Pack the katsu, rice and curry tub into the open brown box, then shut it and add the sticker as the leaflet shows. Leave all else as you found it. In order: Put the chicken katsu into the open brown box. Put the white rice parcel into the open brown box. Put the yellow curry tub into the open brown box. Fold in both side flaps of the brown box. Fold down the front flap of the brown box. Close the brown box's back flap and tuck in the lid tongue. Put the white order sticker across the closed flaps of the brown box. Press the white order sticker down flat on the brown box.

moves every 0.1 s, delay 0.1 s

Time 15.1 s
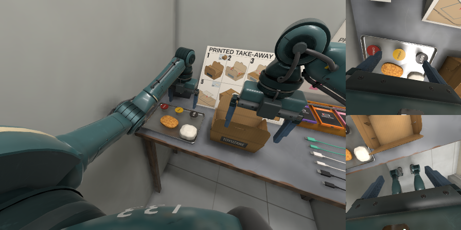C541 R547573310500600499590500457110e601547266 L506603381500600500590500456110e462575327 E526542

hold
R506499496501502502500e509496492
R516499491504505504500e523490478
R526498485506507507500e536486462
R532497481507509509500e540485449
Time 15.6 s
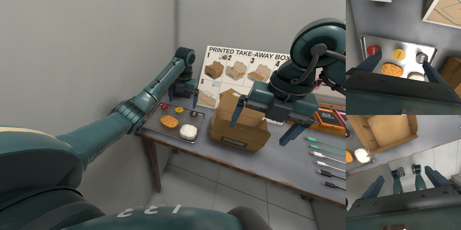C541 R551573308496600503588505453110e605545262 L506603381501600500590500456110e462575327 E526542

R535497480508510511500e537495444
R536497480508510511500e531506443
R536497479508510510500
R536497479508511510500
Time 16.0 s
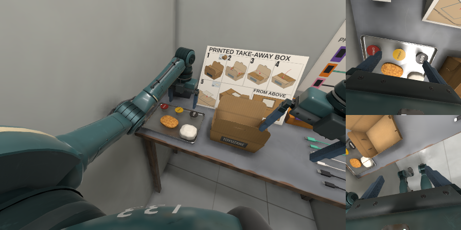C541 R566572299482597516578524442110e621542239 L506603381500600500590500455110e462575327 E526542

R536497479507511510500
R535498480507510510500
R531498483507509508500
R525498486505507507500
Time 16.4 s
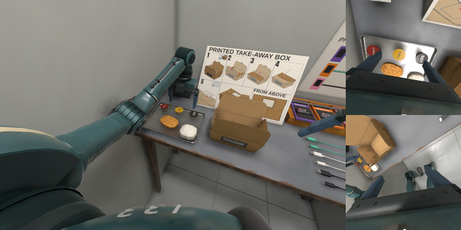C541 R581571291472591530564541435110e627546214 L506602381501600500590500456110e462575327 E526542

R514499491503504504500
R506500497
R501500500
R500500501500500500500
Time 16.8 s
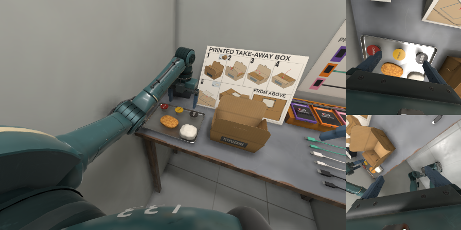C541 R586570288469588536558547433110e627546201 L506602381501600500590500455110e462575327 E526542

R500500500
hold
B500499502
B501495506
B503490512
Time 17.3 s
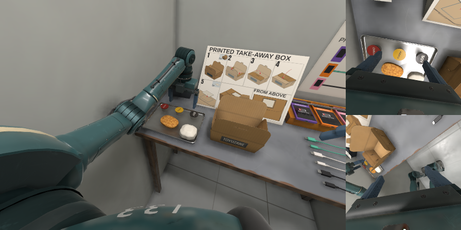C541 R586570288469588536558547433110e627546201 L506603381501600500590500456110e462575327 E526542

B504484518
B505479524
B506475530
B508472534
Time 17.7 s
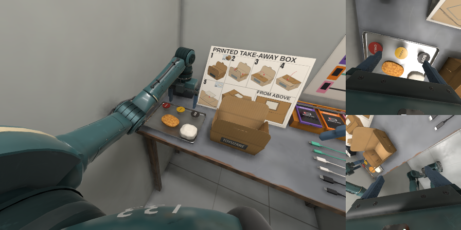C541 R586570288470588536558547433110e626546200 L506602381501600500590500455110e462575327 E526542

B509469538
B510466541
B510463544
B510462545
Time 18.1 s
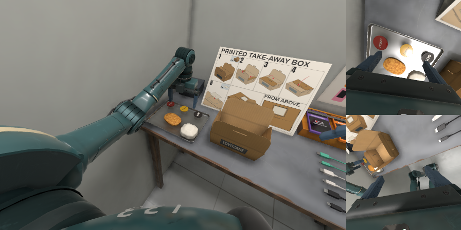C541 R586570288470588536558547433110e625546199 L506602381501600501590500455110e462575328 E526542

B510463545
B510464544
B510464543
B510466541
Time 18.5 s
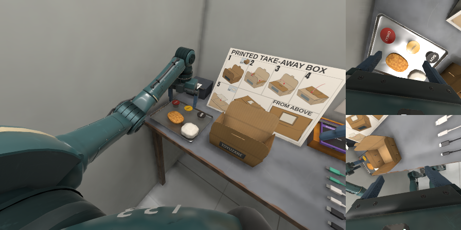C541 R586570288470588536558547433110e625546199 L506603381501600500590500456110e462575328 E526542

B509468538
B508471535
B506475529
B505480524
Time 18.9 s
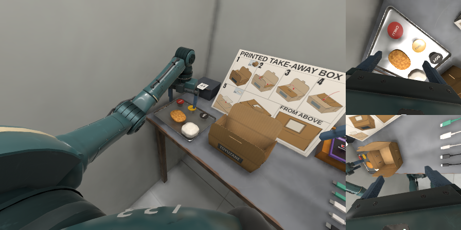C541 R586570288469588536558547433110e626546200 L506603381500600501590500456110e462575327 E526542

B504485519
B503490513
B502494507
hold
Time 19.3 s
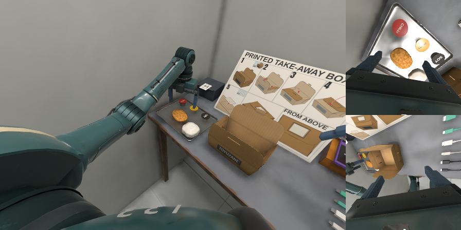C541 R586570288469588536558547433110e627546201 L506603381501600500590500455110e462575327 E526542

hold
hold
E497500
E480498
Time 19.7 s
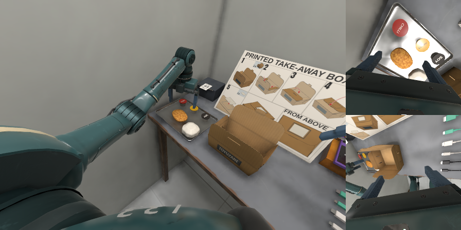C541 R586570288469588536558547433110e627546201 L506603381500600500590500456110e462575327 E526542

E453496
E432494
E430494
E451496
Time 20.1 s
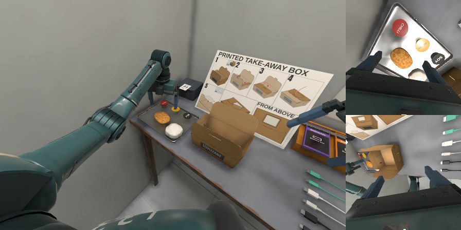C541 R574571304463588529570547446110e630546226 L477603380500600501596500473110e444576318 E515541

hold
hold
hold
hold
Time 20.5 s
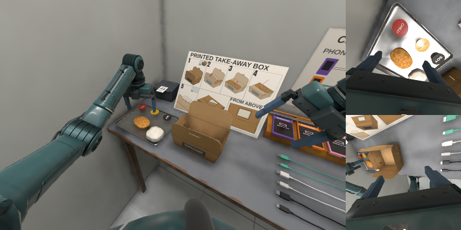C540 R563571313460588524576547455110e629547243 L458603376500600501599500486110e433576311 E508540

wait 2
L499495496499493500472e491496500
L499490492498486500500e482490501
L498488490498483499500e479488502
L498490489497482499500e481489501
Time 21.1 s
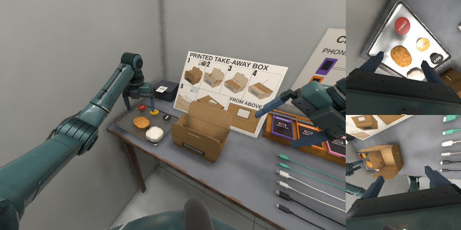C540 R563571313460588524576547455110e629547243 L458601374500600500600500495097e429574311 E508540

L498492490497481499500e484491500
L499494491497481499500e487493500
L499497493497481499500e491496499
L499500494497481499500e492498498
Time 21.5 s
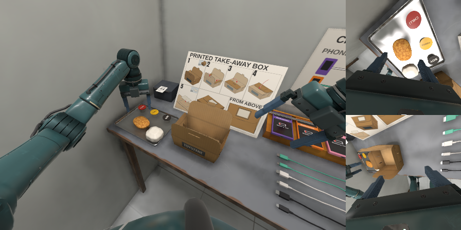C540 R563571313460588524576547455110e629547243 L457597370503600496597498522082e422570311 E508540

L499503494498481499500e491499498
L499506495498481500500e488496498
L499508497497481500500e488495497
L499510498497481499500e489495498
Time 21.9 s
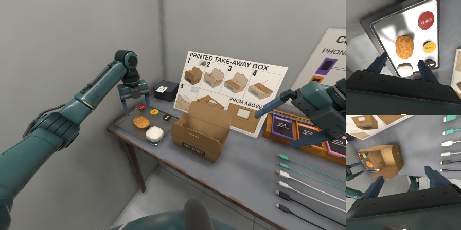C540 R563571313460588524576547455110e629547243 L457599368505600494587499548082e418569311 E508540

L500513498498481499500e490497498
L500514499498483499500e492499497
L500510499498489499500e495498499
L500505500e496496500
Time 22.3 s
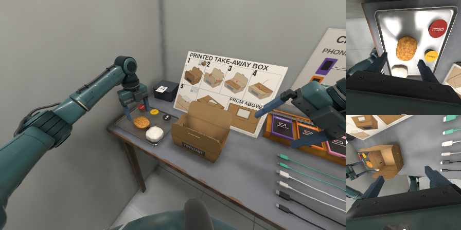C540 R563571313460588524576547455110e629547243 L457604367508599492571500570082e415568310 E508540

L500501500500499500500
hold
L500500500
hold
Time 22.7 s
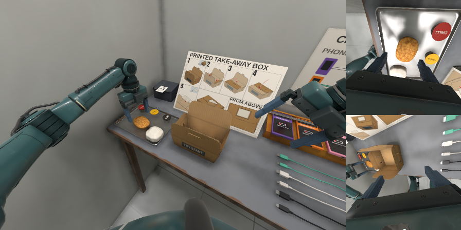C540 R563571313460588524576547455110e629547243 L457605367509599491568500573082e413567310 E508540

L500501501
L501504502500503500500
L502508504500506500500
L501509505500506500500
L501509504500505500500
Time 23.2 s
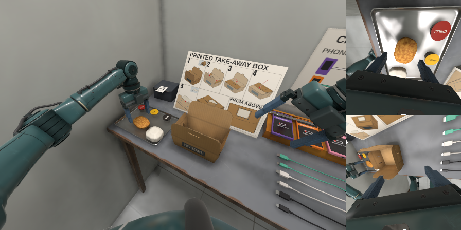C540 R563571313460588524576547455110e629547243 L457607368508599491572500569082e414567310 E508540

L501512502
L501516501
L500517500
L500515500
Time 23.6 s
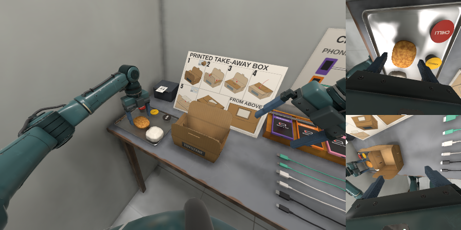C540 R563571313460588524576547455110e629547243 L458613369508599490574500567082e416568310 E508540

L500509500
hold
L500500500
hold
L500500500500501500475
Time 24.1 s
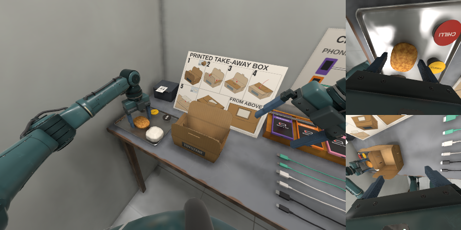C540 R563571313460588524576547455110e629547243 L458616369508599491574500567082e416570310 E508540

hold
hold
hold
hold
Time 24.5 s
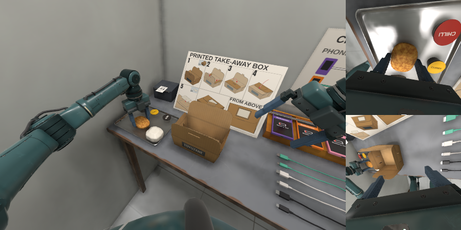C540 R563571313460588524576547455110e629547243 L458616369508599491575500566060e416570310 E508540

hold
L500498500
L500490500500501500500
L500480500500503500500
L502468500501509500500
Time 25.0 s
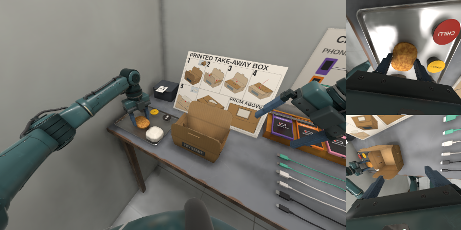C540 R563571313460588524576547455110e629547243 L458614369508599490575500566058e416569310 E508540

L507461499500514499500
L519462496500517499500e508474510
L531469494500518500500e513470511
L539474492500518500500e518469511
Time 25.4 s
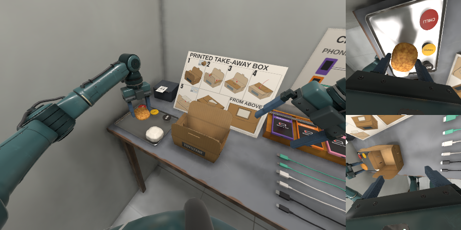C540 R563571313460588524576547455110e629547243 L461600368507599490586499552064e418562313 E508540

L542476491499518499500e524474510
L543479489500518499500e527478509
L544482487500518499500e527481506
L543487483500518499500e526488504
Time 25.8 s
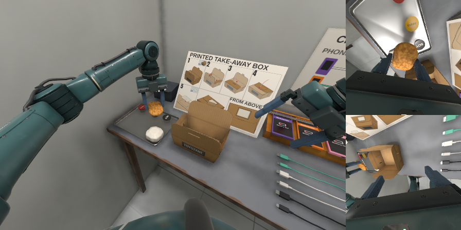C540 R563571313460588524576547455110e629547243 L479590365505599488596499527058e427551317 E508540

L543492480500519499500e526490503
L543497477500518499500e524489502
L543499475500518499500
L543500474500518500500
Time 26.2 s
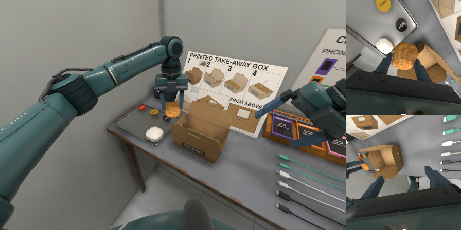C540 R563571313460588524576547455110e629547243 L497586357502599487600498500058e438545318 E508540

L544500474500518499500
L543500475500518499500
L542500475500518499500
L540499477500517499500
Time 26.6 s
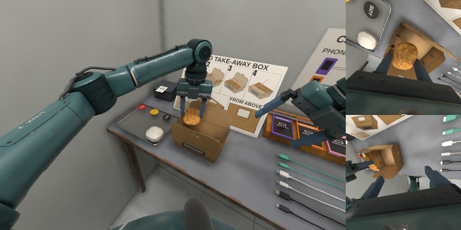C540 R563571313460588524576547455110e629547243 L516586346500599487596497474058e451545318 E508540

L534499480500514499500
L520500488500508500500
L508500495500503500500
hold
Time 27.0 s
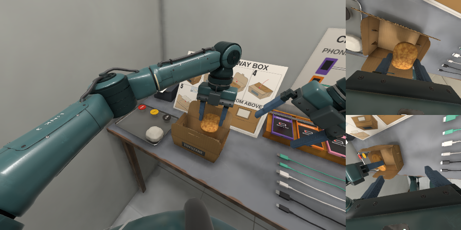C540 R563571313460588524576547455110e629547243 L529586338498599487589497455058e463544315 E508540

hold
hold
L500514501500501500500e498504500
L501528501e498509500
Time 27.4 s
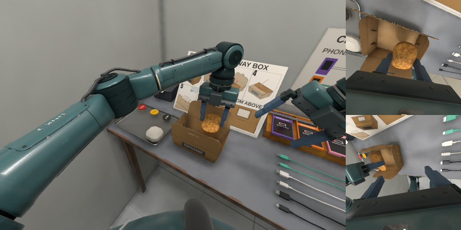C540 R563571313460588524576547455110e629547243 L530586338498599488589496455058e464544315 E508540

L501539501500501500500e498519499
L502542500500501500500e500523498
L502540499e502519498
L502535499
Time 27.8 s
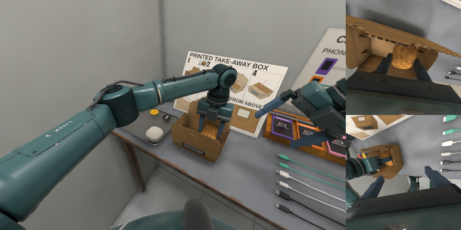C540 R563571313460588524576547455110e629547243 L530603338497599487588496453058e463551314 E508540

L501526499
L501519499
L501515500
L500514500
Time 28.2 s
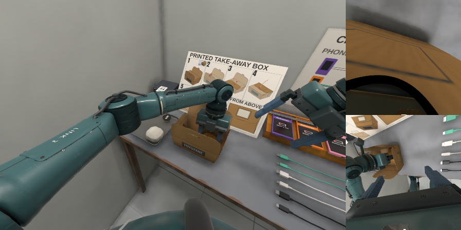C540 R563571313460588524576547455110e629547243 L531614337497599488588497453058e464557313 E508540

L500508500
hold
hold
L500501500500500500512
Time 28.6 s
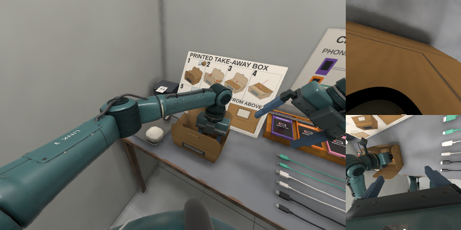C540 R563571313460588524576547455110e629547243 L531616337497599488588497453058e464559313 E508540

hold
hold
hold
L500494500
L500484500
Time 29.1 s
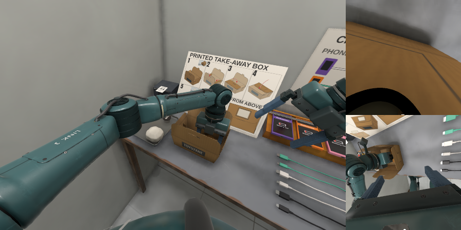C540 R563571313460588524576547455110e629547243 L531617337497599488588497453070e464559313 E508540

L499471501
L498459501
L497451501501498500500
L496448502502496500500
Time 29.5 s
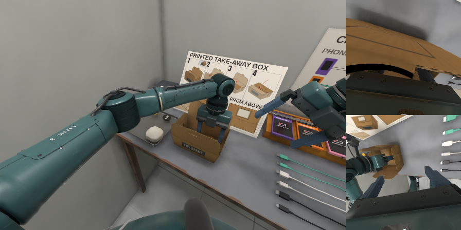C540 R563571313460588524576547455110e629547243 L531605337497599488588497453070e464554314 E508540

L486458507503493500500e486476506
L469477515504490500500
L455492521504488500500
L450499523504488499500
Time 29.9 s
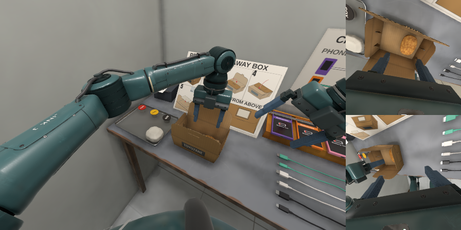C540 R563571313460588524576547455110e629547243 L524589341498600492592498462070e456545317 E508540

L450500522504489500500
L450500523505489500500
L450503521505488500500e456499498
L450507518505488500500e456502495
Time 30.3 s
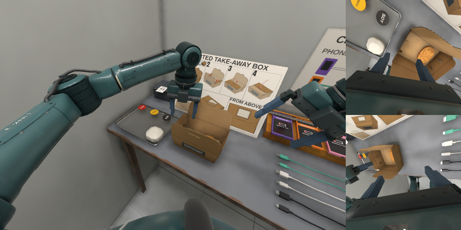C540 R563571313460588524576547455110e629547243 L503588350500600499598500478070e437547318 E508540

L453516511505488500500e457509492
L460528500505488500500e459517489
L467535491504488500500e462518487
L474535488504490500500
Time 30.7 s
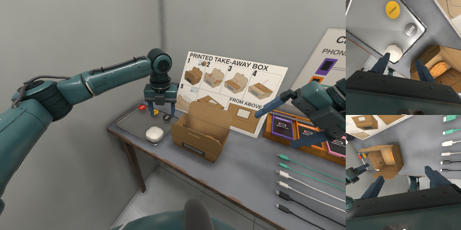C540 R563571313460588524576547455110e629547243 L483595354500600506600500496070e419550315 E508540

L482527490503493500500
L491515494
L498504498500499500500
hold
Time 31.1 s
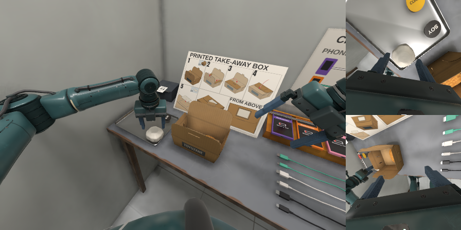C540 R563571313460588524576547455110e629547243 L475606350499599511600500506070e409556311 E508540

hold
L500504498500500500516
L500509497
L500514497
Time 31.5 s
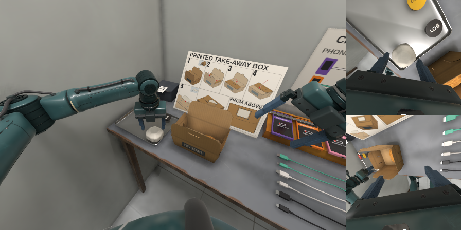C540 R563571313460588524576547455110e629547243 L475607350499599510600500507077e409556311 E508540

L500515499
L500515500
L500513500
L500508500
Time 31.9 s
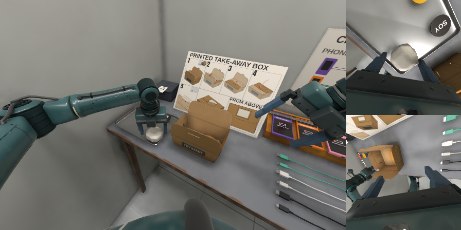C540 R563571313460588524576547455110e629547243 L475613349499599510600500507086e409559310 E508540

L500503500
hold
hold
L500500500500500500470
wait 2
